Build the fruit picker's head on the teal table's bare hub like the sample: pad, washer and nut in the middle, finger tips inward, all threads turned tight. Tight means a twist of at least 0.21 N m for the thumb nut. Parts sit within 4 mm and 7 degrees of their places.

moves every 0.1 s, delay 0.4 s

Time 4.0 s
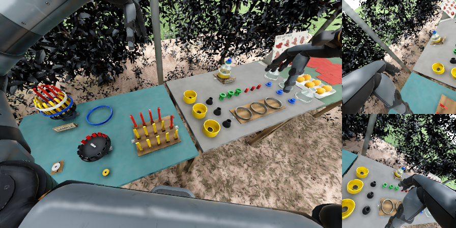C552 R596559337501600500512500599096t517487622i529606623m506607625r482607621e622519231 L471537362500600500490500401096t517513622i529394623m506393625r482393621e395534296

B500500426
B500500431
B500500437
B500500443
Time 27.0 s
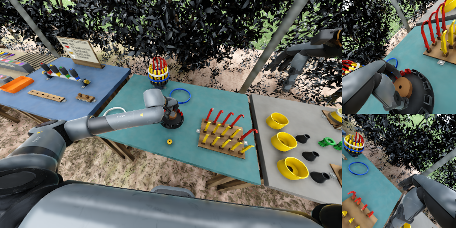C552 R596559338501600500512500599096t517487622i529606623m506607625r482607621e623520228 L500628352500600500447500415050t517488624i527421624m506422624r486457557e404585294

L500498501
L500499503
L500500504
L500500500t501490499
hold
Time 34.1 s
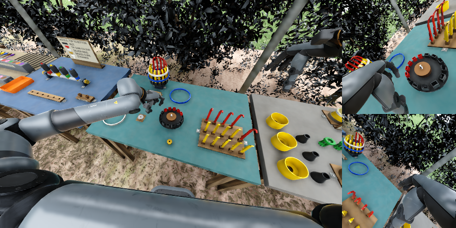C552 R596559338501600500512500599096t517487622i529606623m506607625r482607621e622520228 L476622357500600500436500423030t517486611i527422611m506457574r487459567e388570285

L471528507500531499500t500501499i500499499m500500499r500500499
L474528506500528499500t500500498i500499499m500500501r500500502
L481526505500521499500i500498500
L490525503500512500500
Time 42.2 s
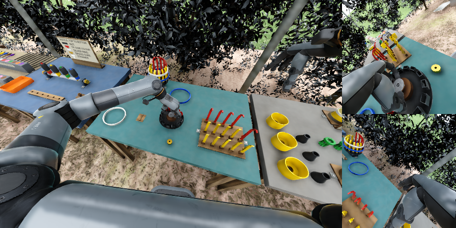C552 R596559338501600500512500599096t517487622i529606623m506607625r482607621e622520228 L501632352502600499404502528018t517478608i526431609m506456570r487459562e411575305

L500499500
hold
L500500500
hold
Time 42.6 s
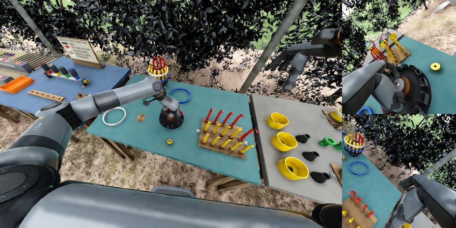C552 R596559338501600500512500599096t517487622i529606623m506607625r482607621e622520228 L501634352502600500404502528017t517477607i526431609m506456570r487459562e411576305

hold
hold
hold
L500499500i500501500
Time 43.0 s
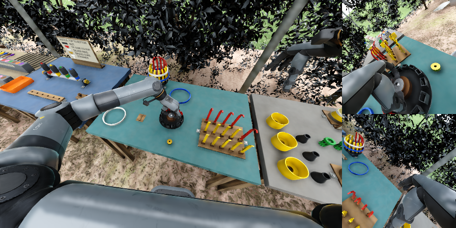C552 R596559338501600500512500599096t517487622i529606623m506607625r482607621e622520227 L501634352502600500404502528017t517477607i526431609m506456570r487459562e411576305

Li500501500
L500498500t500501500i500499500
Lt500502500i500498500
L500498500t500503500i500498500
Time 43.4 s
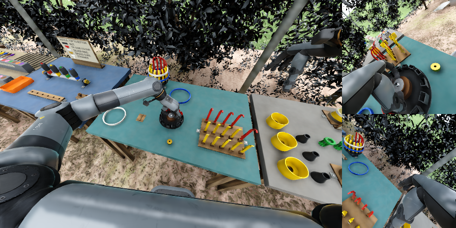C552 R596559338501600500512500599096t517487622i529606623m506607625r482607621e622520228 L501634352502600500404502528017t517477607i526431609m506456570r487459562e411576305

L500496498t500503500i500497500
L499481489t500505500i500495500m500500502r500500502
L498467479m500500503r500501503
L497466470i500497500m500500504r500501503
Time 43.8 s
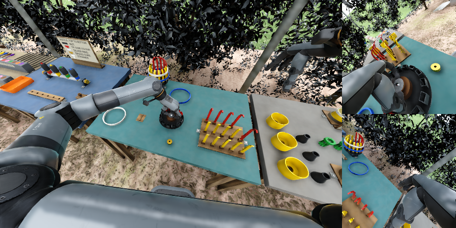C552 R596559338501600500512500599096t517487622i529606623m506607625r482607621e622520228 L501634352502600500404502528019t517478608i526429609m506456570r487459562e411576305

L497474467r500501502
L498487478r500500502
L499496493r500500501
hold
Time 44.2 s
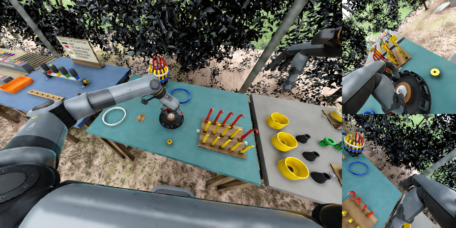C552 R596559338501600500512500599096t517487622i529606623m506607625r482607621e622520227 L501628349502600500404502528025t517483608i527425609m506456571r487459563e407573303

hold
hold
hold
Lt501501501i500499501m500500501
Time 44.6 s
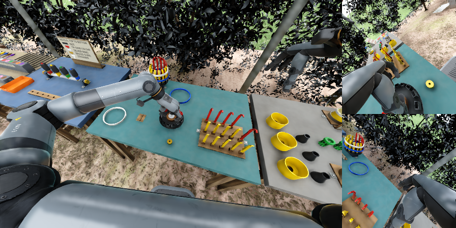C552 R596559338501600500512500599096t517487622i529606623m506607625r482607621e623520228 L500619338502600500404502528028t517484608i527423609m506456574r487460566e402570301

Lt500504508i500493509m500499512
Lt500514514i501482515m500485534
Lt500524513i502477512m500456546
Lt500524506i502482505m500442536
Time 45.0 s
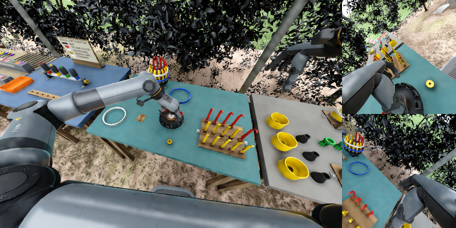C552 R596559338501600500512500599096t517487622i529606623m506607625r482607621e622520228 L500619338502600500404502528028t517484608i527423609m506456574r487460566e402570301

Lm500453517
Lt500506499i500495499m500475502
Lm500490499
hold
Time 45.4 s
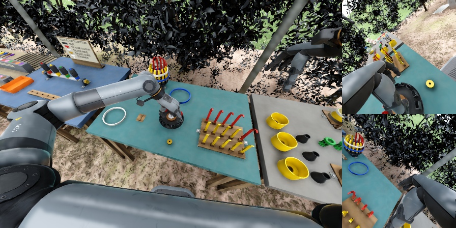C552 R596559338501600500512500599096t517487622i529606623m506607625r482607621e622520228 L500619338502600500404502528046t517493619i528410622m506451599r487460566e402570301

hold
hold
hold
hold
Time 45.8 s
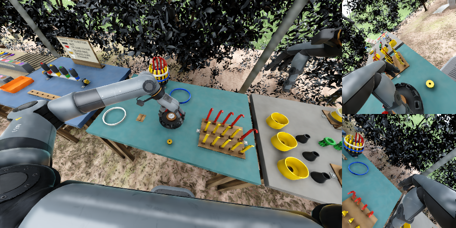C552 R596559338501600500512500599096t517487622i529606623m506607625r482607621e622520228 L500619338502600500404502528096t517512622i529395624m506396625r487460566e402570301

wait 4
L500499500t500491502i499507501m500503500
Lt500486502i499513501m500509500
L500499500t500483501i499515501m500512500
Lt500488500i499513500m500512500
Lt500490500i499513500m500512500
Lt500492500i499512500m500512500
Lt500490500i499505500m500512500
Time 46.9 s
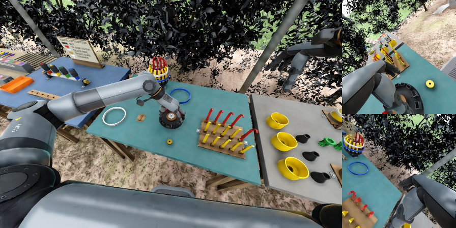C552 R596559338501600500512500599096t517487622i529606623m506607625r482607621e622520228 L500619338502600500404502528090t517505624i528401624m506396624r487460566e402570301

Lt500494500i500505500m500511500
Lm500505500
L500499500t500501500i500501500m500501500
L500495499t500498500i500502500m500501500r500500499
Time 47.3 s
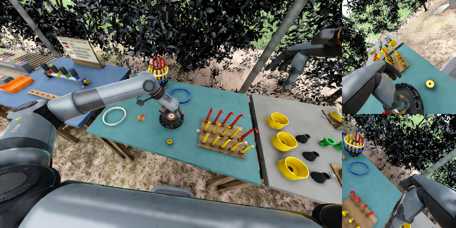C552 R596559338501600500512500599096t517487622i529606623m506607625r482607621e622520228 L500619338502600500404502528059t517491624i527418625m506412625r487460566e402570301

L500492496500499500500t500499500i500501500m500502500r500500501
L499498489500496500500t500498500i500502500r500500499
L498510481500493500500i500499500r500500501
L497529472500490501500i500499500
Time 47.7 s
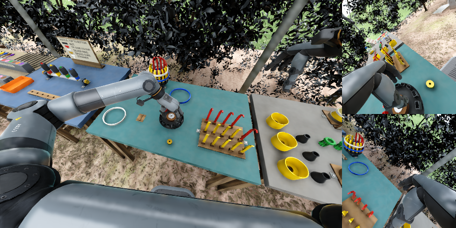C552 R596559338501600500512500599096t517487622i529606623m506607625r482607621e622520228 L500619338502600500404502528047t517485624i526423625m506421625r487460566e402570301

L497544465500488501500e485512479
L498546466500488500500
L498542471500489500500
L499536481500493500500
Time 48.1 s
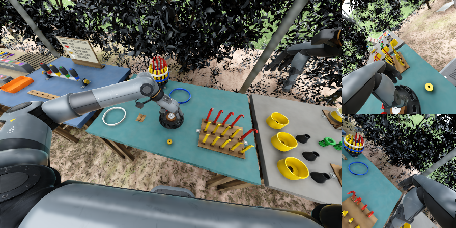C552 R596559338501600500512500599096t517487622i529606623m506607625r482607621e622520228 L499619334502600500403502523044t517484624i526424625m506423625r487460566e399569298

L500528490500497500500
L500517496
hold
hold
